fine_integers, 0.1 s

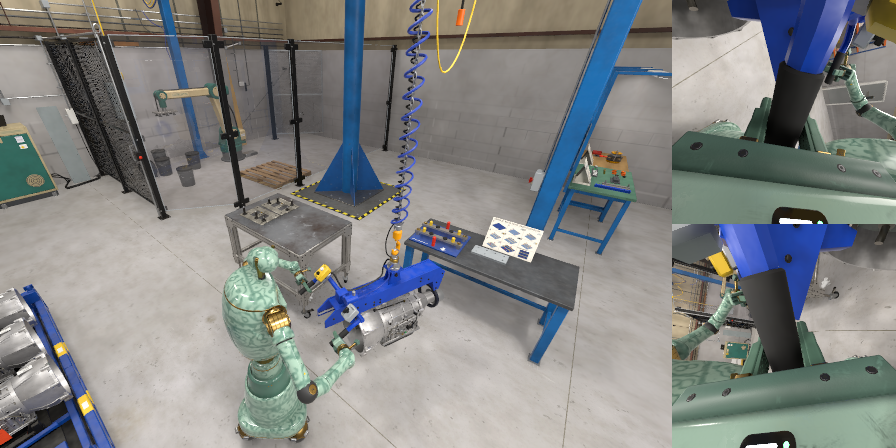R 384 -204 214, 21 94 -27, 47 -34 -82, 33. L 390 212 211, 18 -90 -40, -44 -43 79, 33. Base. Camera -150 -1191 1616, 41 76 -50, 88 -47 0
38436,-20426,21359,-18517,-3146,-5379,3348,39035,21223,21128,19804,-3477,4758,3300,0,0,0

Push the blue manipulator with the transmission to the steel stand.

38826,-20678,20865,-18465,-3180,-5315,45,39781,21118,21063,19880,-3505,4804,32,420,-647,99
